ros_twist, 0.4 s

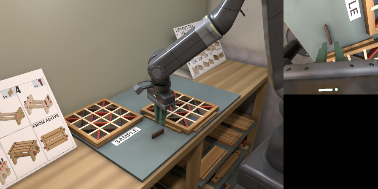R 446 204 74, -1 0 -100, 98 -21 0, 18. Base. Camera -85 767 575, 66 -59 -46, -67 -74 -1

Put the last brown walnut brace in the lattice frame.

twist: {linear: {x: -0.003, y: 0.025, z: -0.029}, angular: {x: 0.00, y: -0.01, z: 0.37}}
gripper: {position: 0.018}
cmd_vel: {linear: {x: 0.000, y: 0.000}, angular: {z: 0.000}}
